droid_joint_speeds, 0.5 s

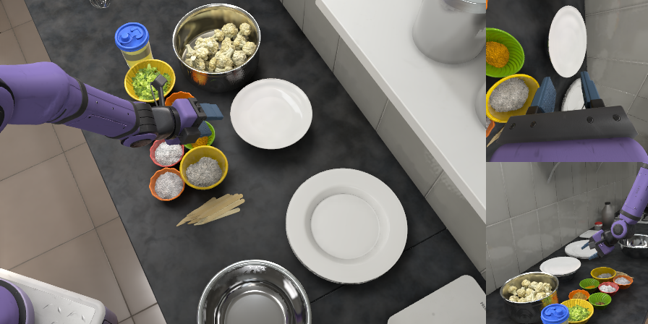R joints 30 30 6 126 -148 32 -108, 771 -381 162, 58 -56 -60, 42 -42 80, 44. Camera 235 -675 1177, 41 17 -90, 30 -95 -4

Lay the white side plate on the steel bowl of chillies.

done
